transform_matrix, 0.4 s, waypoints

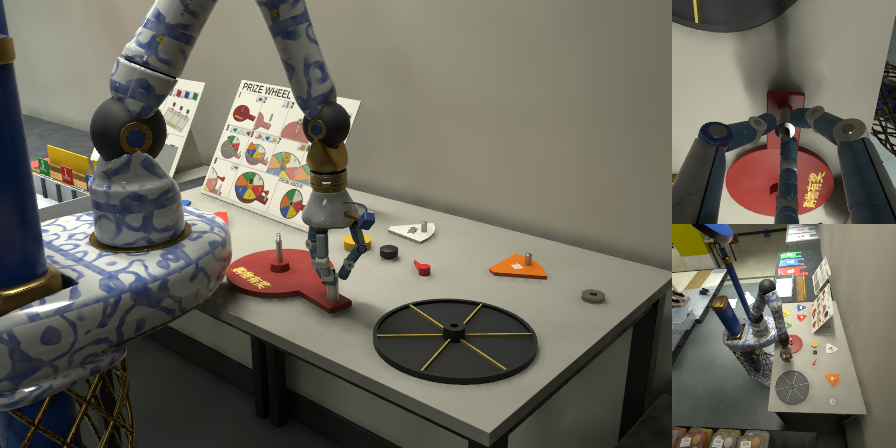R 284 -208 65, 1 -1 -100, -80 60 -1, 19, tips 0 -17 147, 19 4 146, -11 13 146. Base. Camera -543 -998 576, 68 64 -35, 68 -73 -2
matrix: -0.602 -0.798 0.011 0.284 -0.798 0.602 -0.009 -0.208 0.001 -0.015 -1.000 0.065; gripper: 0.019; thumb: 0.000 -0.017 0.147; index: 0.019 0.004 0.146; middle: -0.011 0.013 0.146
base: 0.000 0.000 0.000

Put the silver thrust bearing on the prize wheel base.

matrix: -0.385 -0.923 0.005 0.296 -0.923 0.385 -0.008 -0.213 0.005 -0.008 -1.000 0.134; gripper: 0.053; thumb: 0.000 -0.034 0.147; index: 0.031 0.016 0.147; middle: -0.030 0.018 0.147
